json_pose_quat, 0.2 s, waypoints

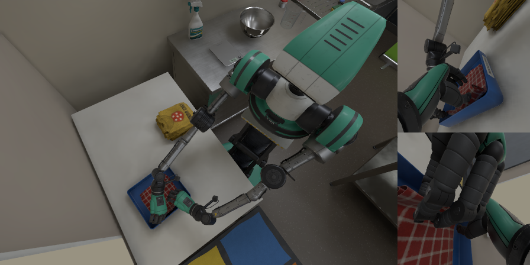R 709 -124 869, 52 2 -86, 38 89 25, 23, tips 15 27 124, 21 66 125, 4 65 125, -12 66 122, -27 68 109. L 588 -116 877, 27 -46 -85, 9 89 -45, 28, tips 15 -25 124, 21 -68 126, 4 -68 125, -13 -69 122, -28 -70 109. Base. Camera 639 19 1916, -35 -26 -90, -68 74 5
{"right": {"position": [0.709, -0.124, 0.869], "rotation": [0.259, 0.221, 0.937, 0.073], "gripper": 0.023, "thumb": [0.015, 0.027, 0.124], "index": [0.021, 0.066, 0.125], "middle": [0.004, 0.065, 0.125], "ring": [-0.012, 0.066, 0.122], "little": [-0.027, 0.068, 0.109]}, "left": {"position": [0.588, -0.116, 0.877], "rotation": [0.142, 0.014, 0.961, -0.236], "gripper": 0.028, "thumb": [0.015, -0.025, 0.124], "index": [0.021, -0.068, 0.126], "middle": [0.004, -0.068, 0.125], "ring": [-0.013, -0.069, 0.122], "little": [-0.028, -0.070, 0.109]}, "base": [0.000, 0.000, 0.000]}

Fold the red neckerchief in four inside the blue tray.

{"right": {"position": [0.710, -0.124, 0.869], "thumb": [0.015, 0.028, 0.124]}, "left": {"position": [0.588, -0.114, 0.878], "rotation": [0.142, 0.015, 0.963, -0.230], "gripper": 0.027, "middle": [0.004, -0.069, 0.125]}}
